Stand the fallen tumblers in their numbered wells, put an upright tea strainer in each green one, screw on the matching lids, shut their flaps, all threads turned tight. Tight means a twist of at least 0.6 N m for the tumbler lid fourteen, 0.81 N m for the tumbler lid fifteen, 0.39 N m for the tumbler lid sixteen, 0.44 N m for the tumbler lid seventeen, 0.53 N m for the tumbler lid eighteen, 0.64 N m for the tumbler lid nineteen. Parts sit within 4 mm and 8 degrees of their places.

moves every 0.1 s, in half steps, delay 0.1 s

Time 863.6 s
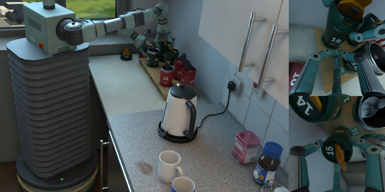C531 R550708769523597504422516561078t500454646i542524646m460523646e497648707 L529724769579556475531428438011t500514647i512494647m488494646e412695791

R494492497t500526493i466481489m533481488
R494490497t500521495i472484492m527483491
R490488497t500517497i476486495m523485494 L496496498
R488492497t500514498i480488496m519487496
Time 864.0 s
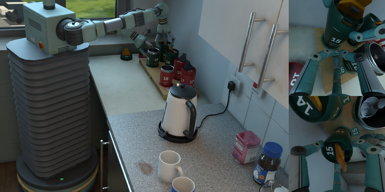C531 R550708769523597504422516561077t500455646i541524646m460524646e497648707 L529724769579556475531428438011t500514647i512494647m488494646e412695791

R488496497t500513498i482489496m517488496
R490502497t500510499i486492498m513492498
Rt500504500i495497500m505497500
Rt500500499i501500500m500501500
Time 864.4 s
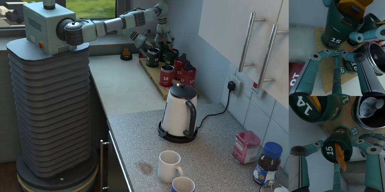C531 R549708769523597504422516561078t500454647i542524647m460523647e497648706 L529724769579556475531428438011t500514647i512494647m488494646e412695791

Rt500499500i502501500m499501500
Rt500497500i503502500m498502500
Rt500496500i503502500m497502500
Rt500490500i507504500m493504500
R494498497t500492500i505503500
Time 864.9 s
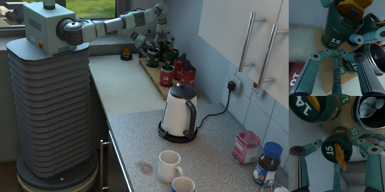C531 R549708769523597504422516561086t500449647i545526647m457526647e497648706 L529724769579556475531428438011t500514647i512494647m488494646e412695791

Rt500495500i503502500
hold
hold
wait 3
R492488497 L496488500495496506500t500508500i507496500m493495500
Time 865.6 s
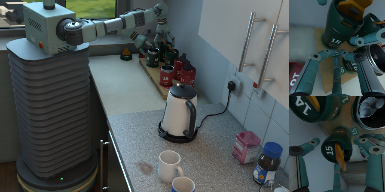C531 R549708769523597504422516561098t500443647i549528647m451529647e497648706 L529724769579556475531428438011t500514647i512494647m488494646e412695791

R492478497t500505500i497498500m503498500 L496480500488488515500t500517500i514491500m486491500
R491456495t500506500i496498500m504497500 L496466500477476528500t500523500i520488500m480488500
R489440495 L492460501467464541500t500526500i523486500m477486500
R487426494t500503500i496498500m504497500 L481464506458448554500t500526500i524486500m475486500
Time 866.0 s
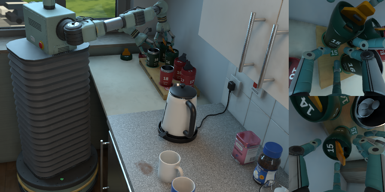C531 R548702769523597504422516561089t500448647i546527647m454527647e497644705 L529720769573564477548427451055t500537647i530482647m470482647e415689790

R487426494t500502500i496498500m504497500 L469474510455436561500t500519500i518489500
R487440494t500504500i496498500m504498500 L458484513456428563500t500512499m489494500
R490458497t500504500i496498500m504498500 L452490517460422564500t500504499
R492480497t500505500i496497500m504498500 L452494519467418561500
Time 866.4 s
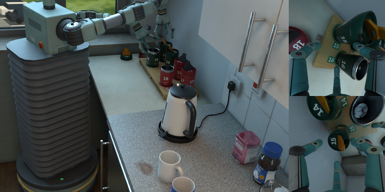C531 R547691768523597504422516561080t500452647i542524647m459524647e496638705 L522718771553583484584446499095t500556647i548472647m452473647e421677789

R494490497t500505500i496497500m504497500 L452494519471414559500
Rt500505500i496497500m504497500 L452496519479412558500
Rt500505500i495498500m504497500 L450494518485408557500
Rt500505500i495498500m505498500 L450494516492410551500
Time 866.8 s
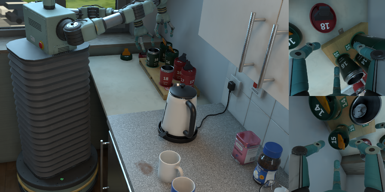C531 R547690768523597504422516561069t500458647i537521647m463521647e496637705 L514718775526596492583482552095t500556646i548472647m452472647e427667782

Rt500505500i495498500m505498500 L448494516499414546500
Rt500505500i495497500m505498500 L448496516502428538500
Rt500505500i495497500m505497500 L448496518505446529500
Rt500505500i495497500m505497500 L445496520504468517500
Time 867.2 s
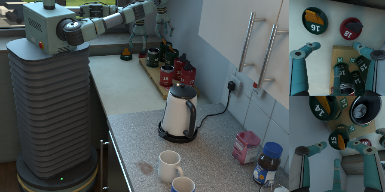C531 R547690768523597504422516561057t500464647i532518647m469518647e496637705 L505717779503600499552499585095t500556646i548472647m452472647e432660773

Rt500505500i495497500m505497500 L443498520503484508500
Rt500505500i495497500m505497500 L441500521
Rt500505500i495497500m505497500 L443498520
Rt500505500i495497500m505497500 L444498518
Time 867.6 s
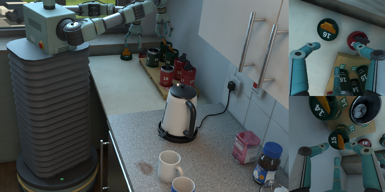C531 R547690769523597504422516561043t500470647i526515647m474515647e496637705 L496718783500600500546500589095t500556646i548472647m452472647e425662786

Rt500505500i495497500m505497500 L446496516
Rt500505500i495497500m505497500 L448500516
Rt500505500i495497500m505497500 L454504517
Rt500505500i495497500m505497500 L466518512
